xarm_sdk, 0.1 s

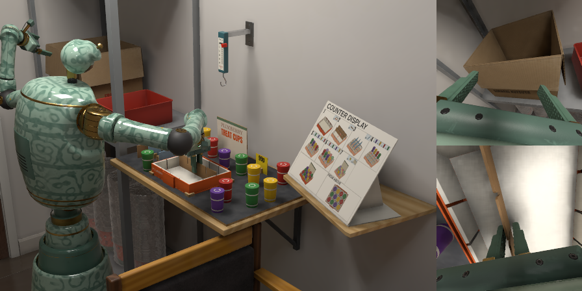R 465 -274 40, 0 0 -100, -100 -6 0, 15. L 185 631 423, 82 41 -41, 16 -83 -53, 110. Base. Camera -747 -2234 1033, 52 77 -36, 83 -56 -1
right.set_servo_cartesian([464.8, -273.9, 40.5, 179.9, 0.0, -86.4])
right.set_gripper_position(113)
left.set_servo_cartesian([184.8, 631.4, 422.7, -127.5, -48.3, -33.4])
left.set_gripper_position(850)
base.move(0.0, 0.0, 0.0)

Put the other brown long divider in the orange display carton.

right.set_servo_cartesian([464.6, -274.7, 57.1, 179.9, 0.0, -86.4])
left.set_servo_cartesian([184.8, 631.5, 422.6, -127.6, -48.3, -33.4])
